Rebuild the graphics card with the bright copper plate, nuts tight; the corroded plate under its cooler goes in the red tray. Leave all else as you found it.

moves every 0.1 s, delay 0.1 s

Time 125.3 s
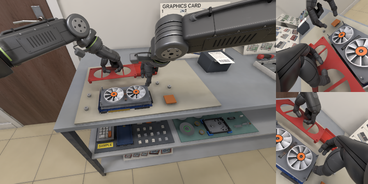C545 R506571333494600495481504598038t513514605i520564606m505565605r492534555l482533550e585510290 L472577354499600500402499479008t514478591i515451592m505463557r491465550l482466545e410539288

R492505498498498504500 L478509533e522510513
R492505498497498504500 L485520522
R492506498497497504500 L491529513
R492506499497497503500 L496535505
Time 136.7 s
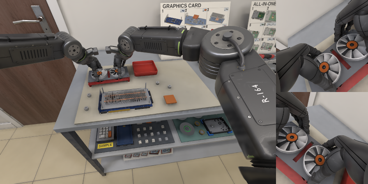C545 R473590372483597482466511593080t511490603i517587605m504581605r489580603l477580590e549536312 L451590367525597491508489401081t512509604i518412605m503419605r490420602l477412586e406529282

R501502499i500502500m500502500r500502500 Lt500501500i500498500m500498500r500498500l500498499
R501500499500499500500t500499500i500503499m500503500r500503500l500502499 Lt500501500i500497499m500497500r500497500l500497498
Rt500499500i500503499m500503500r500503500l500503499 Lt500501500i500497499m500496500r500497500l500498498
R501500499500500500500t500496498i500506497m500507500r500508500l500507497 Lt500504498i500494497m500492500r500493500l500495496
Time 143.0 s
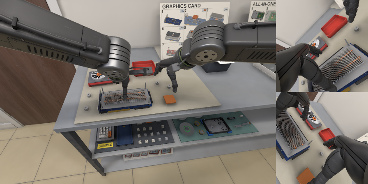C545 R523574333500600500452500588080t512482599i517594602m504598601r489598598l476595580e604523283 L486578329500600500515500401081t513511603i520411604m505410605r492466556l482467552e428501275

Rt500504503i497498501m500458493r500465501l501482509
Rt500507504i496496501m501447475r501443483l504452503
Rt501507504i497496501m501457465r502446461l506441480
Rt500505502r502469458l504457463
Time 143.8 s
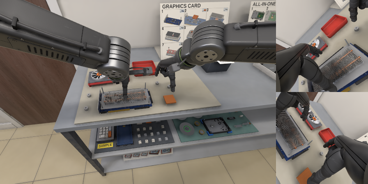C545 R523574333500600500452500588060t512490603i513589604m505537565r491534557l482532554e604523283 L486578329500600500515500401081t513511603i520411604m505410605r492466555l482467551e428501275

Rm500500498
hold
Rl501500498
hold
hold
Rl500500499
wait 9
Rt500507501i499494501 L499506499t500497501i500506501m500503500e498508506
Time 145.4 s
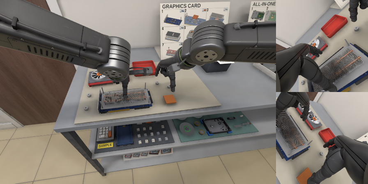C545 R523574333500600500452500588060t512490603i513589604m505537562r491534556l482532550e604523283 L486578329500600500515500401081t513511603i520411604m505410605r492466555l482467551e428501275

Rt500511498i499487495 L499513499t500495501i500508501m500506500e495514511
Rt500514493i499483489 L499518499e497516514
Rt500514487i500488487 L500519500t500495500m500505500
Rt501509496i501499501r500500499 L500517499t500495501i500502501l500500499
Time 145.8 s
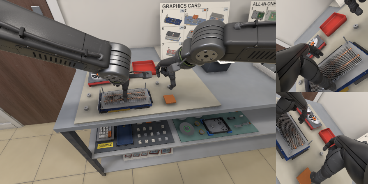C545 R523573333500600500452500588039t513503600i512572597m505537562r491534556l482532550e604524283 L486582330500600500515500401076t513506604i520419605m505416605r492466555l482467551e427504277

Rt500500498i501500499r501500500 L500515499t500490502i500504501m500504501r500500498l500500498
Rt500501496i501499497 L499512499t500499500i500499500m500501500r500501500l500500499
Rt499499500i500497498 L499511499t500500499i500501499m500503500r500500501e498511507
Rt500505500i500495500m500500498r500500498l500500498 Lt500501499i500502500m500505500r500500501l500500501e497510506
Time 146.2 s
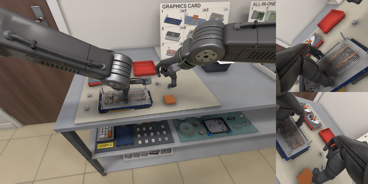C545 R523574333500600500452500588032t513508594i513570593m505537562r492534556l482532550e604523283 L486587330500600500515500401067t513499605i520420606m505419605r492467555l482467549e428507280

Rt500500498i500500498m501500500r499500500l500501500 Lt500497500i500504500
Rt500500499i500499499 Lt500495500i500505500m500505500
Rt500502500i500497499m500500499r500500499l500500499 L499500499500499500500m500505500
Rt500500498i500501499m499500500r500500501l500499500 L500500499500500500500t500497500i500504500m500505500
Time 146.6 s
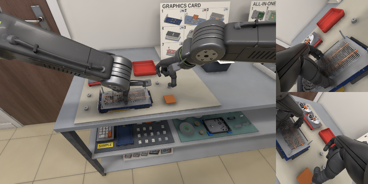C545 R523573333500600500452500588031t513509593i513569593m506537562r491534555l482533550e604523283 L486589330500600500515500401060t513497605i520425605m505425605r492466556l482467550e427509281

Rt500500497 Lt500496500i500505500m500505500
Rm500500501r500500501l500500501 Lt500496500i500505500m500499500
Lt499500500i499500500m500501500
Lt500495500i500502500m500504499r500500499l500500499
Lt500489500i500505500m500508499r500500497l500500498
Lt501485499i500508500m500509499l501500498
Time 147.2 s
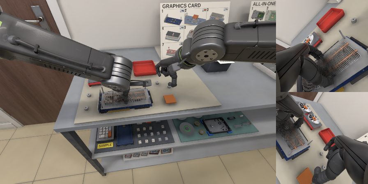C545 R523573333500600500452500588031t513509591i513569592m505537562r492534556l482533550e604523283 L486589330500600500515500401056t513495605i520427605m505427605r492466555l482467550e427509282

Ll501499498
Lt501485499i499509500m500509499r500500498l501499498
Lr500500498
L499497499r500500498l500500498
L499493498r500500498l500500498
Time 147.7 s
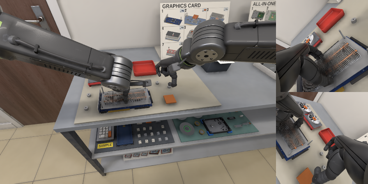C545 R523573333500600500452500588031t513509591i513569592m505537562r492534556l482533550e604523283 L486589330500600500515500401053t513494605i520428605m505428605r492466551l483466547e427509282

L499486498
L499479498r500500498l500500498
L500473499
L500471499
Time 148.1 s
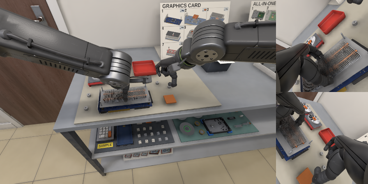C545 R523573333500600500452500588031t513509591i513569592m505537562r492534556l482533550e604523283 L486585329500600500515500401053t513494605i520428606m505428605r492466549l482466544e426508280

L499475498r500499499l500499499
L499483498
hold
hold
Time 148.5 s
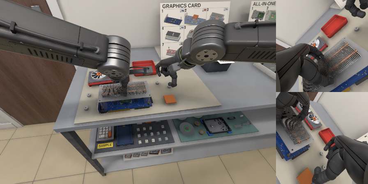C545 R523573333500600500452500588031t513509591i513569592m505537562r492534556l482533550e604523283 L486578329500600500515500401053t513494605i520428606m505428605r492466548l482465543e425505278

Lr499499499
hold
R497500499 L498498499
R487501497 L487498496e491498494
R474503496 L473497493e478497488
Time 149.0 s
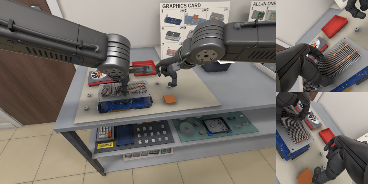C545 R523573333500600500452500588031t513509591i513569592m505537562r492534556l482533550e604523283 L486577329500600500515500401053t513494605i520428606m505428605r491465547l482465543e424505277

R460505495 L461497489e467499482
R451508494e458481525 L453497487e459502478
R448510494500501500500 L450497486e456505475
R450511494500504500500 L449497486e456507472
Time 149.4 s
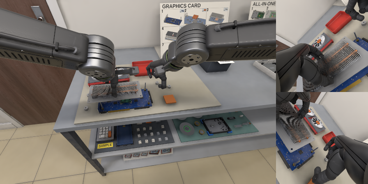C545 R513575332500600500452500588031t513509591i513569592m505537562r492534556l482533550e595519289 L476577327500600500515500401053t513494605i520428606m505428605r491465547l482465543e415505272

R456512494501509501500 L450497486e456509469
R462514495501513501500 L450497486500500500500
R467514496501517501500 L450497486e453524469
R470515496500518500500 L451496486e453529468
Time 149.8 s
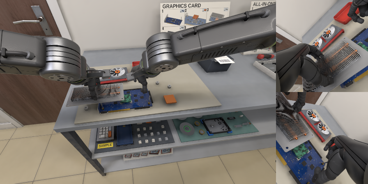C545 R498579331500600500459500591031t513509591i513569592m505537562r492534556l482533550e580514296 L459576323501600500515500401053t513494605i520428606m505428605r491465547l482465543e401507262

R472515497500519500500 L453497487e459529468
R474515497501517500500 L458498488e467525469
R482510498501512501500 L471498492e479517478
R490505498501507501500 L485498495e490509488
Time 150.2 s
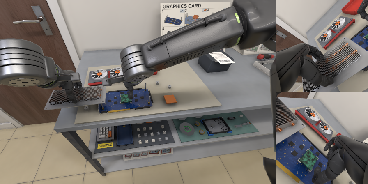C545 R489584330500600499479501598031t513509591i513569592m505537562r492534556l482533550e565513301 L444576319501600500515500401053t513494605i520428606m505428605r491465547l482465543e387516251

Le497503496
R501500499500501500500
hold
R501500499
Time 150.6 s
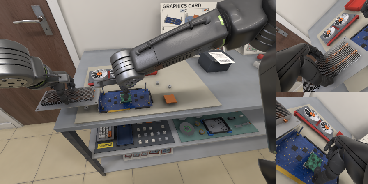C545 R486585330500600500485500599031t513509591i513569592m505537562r492534556l482533550e561513302 L440575318501600500515500401053t513494605i520428606m505428605r491465547l482465543e384519248

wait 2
R502500499 L502499499
R503500499
L502499499
hold
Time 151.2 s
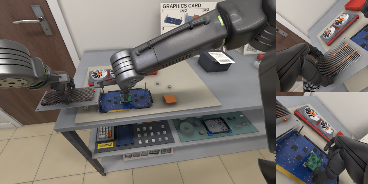C545 R486586330500600500485500599031t513509591i513569592m505537562r492534556l482533550e561513302 L440575318501600500515500401053t513494605i520428606m505428605r491465547l482465543e384519248

hold
hold
R501509500
R501519500
R501522500
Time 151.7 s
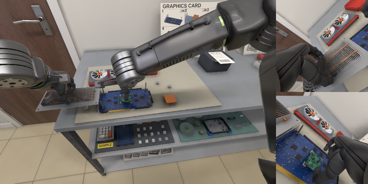C545 R486586330500600500485500599031t513509591i513569592m505537562r492534556l482533550e561513302 L440575318501600500515500401053t513494605i520428606m505428605r491465547l482465543e384519248

R501520500
R501516499
R501514499t500503500i500498500
R501509499t500505500i500495500
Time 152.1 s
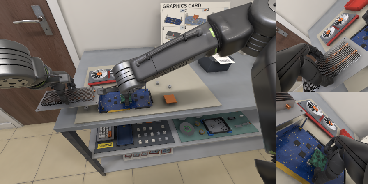C545 R487593330500600500485500599031t513509591i513569592m505537562r492534556l482533550e559517304 L440575318501600500515500401053t513494605i520428606m505428605r491465547l482465543e384519248

R501506499500501500500t501505500
Rt501505500i500495500
R501502499500500500500t500499500i500495500
Rt501500500i500499500
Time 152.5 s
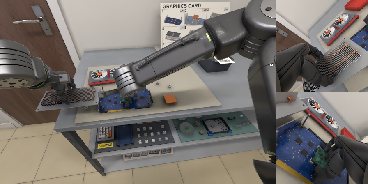C545 R487595330500600500485500599025t513513591i513565591m505537562r492534556l482533550e559518305 L440575318501600500515500401053t513494605i520428606m505428605r491465547l482465543e384519249

Rt500503499i500497499m500500499r500500499l501500499
Rt501506499i501495499m500500497r500500497l501500498
Rt500507499i501494499
Ri501493499m500500497l501500498 Lt500485499i500508500r500499499
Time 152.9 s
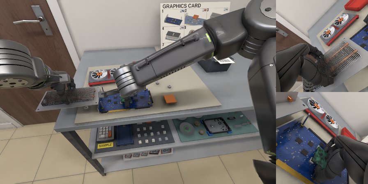C545 R487596330500600500485500599024t513514590i513564591m505537561r492534555l482533549e559518305 L440575318501600500515500401053t513494605i520428606m505428605r491465547l482465543e384519249

Rm500500497r500500498l501500498
Rt501507499r500500498
hold
R500498499m500500497r500500498l500500498
R500493499
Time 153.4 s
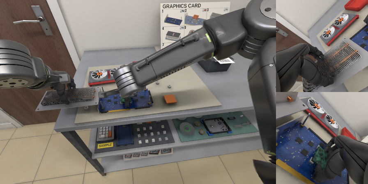C545 R487596330500600500485500599023t513514590i514564590m505537557r492533551l483533546e559518305 L440575318501600500515500401053t513494605i520428606m505428605r491464547l482465543e384519249

R500483499e502490494
R501470500t500506499m500501498r500500498l500501498e505484490 L501498499
R502464502e508483489
R504466507e510487491
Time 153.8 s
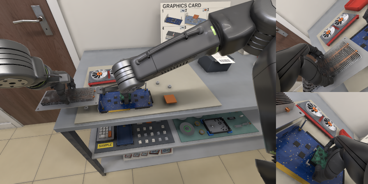C545 R487590330500600500485500599024t513514590i514564591m505537554r492533549l482533544e560516303 L440575318501600500515500401053t513494605i520428606m505428605r491464547l482465543e384519248

R508474516e512494495
R512484527r500501499l500501499e513502499
R516492539e513508502
R520496549e513513505
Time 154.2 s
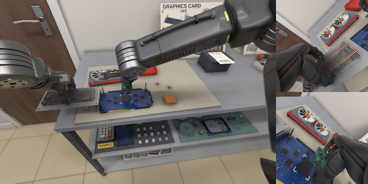C545 R489582336500600500485500599024t513514590i514564591m505538553r492534548l482534543e563513301 L440576318501600500515500401053t513494605i520428606m505428605r491464547l482465543e384519248

R523498556e512516507
R524499559r499501499e510517508
R525499561501501500500e506519509
R526500561e502519509
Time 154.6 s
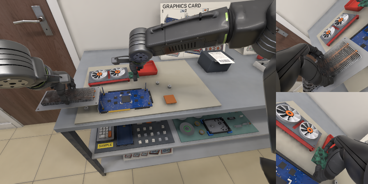C545 R495582354500600499485501599024t513514590i514564591m505538553r492535547l482535543e567518303 L440576318501600500515500401053t513494605i520428606m505428605r491464547l482465543e384519248

R526500561e498520510
R525499561e494521511
R524499559e490522512
R523499555e487522512
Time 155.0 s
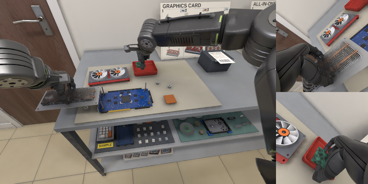C545 R503582374500600499485501599024t513514590i514564591m505538553r491535547l482535543e567523306 L440575318501600500515500401053t513494605i520428606m505428605r491464547l482465543e384518248

R518500543
R511500525
R505499511
hold
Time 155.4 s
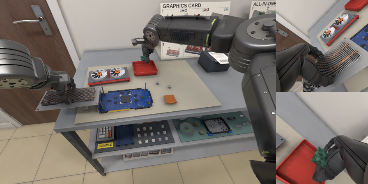C545 R508582387500600499486501599024t513514590i514564591m505538553r491535547l482535543e564529309 L440575318501600500515500401053t513494605i520428606m505428605r491464547l482465543e384518248

hold
hold
R499511498
R498523497
R497531496
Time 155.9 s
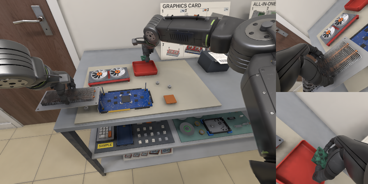C545 R508583388500600500486500599024t513514590i514564591m505538553r491535547l482535543e564530309 L440575318501600500515500401053t513494605i520428606m505428605r491464547l482465543e384518248

R497533496500499500500
R498527496
R499521497t500505499i501495499r500501500
R500516497t500502500i500498500
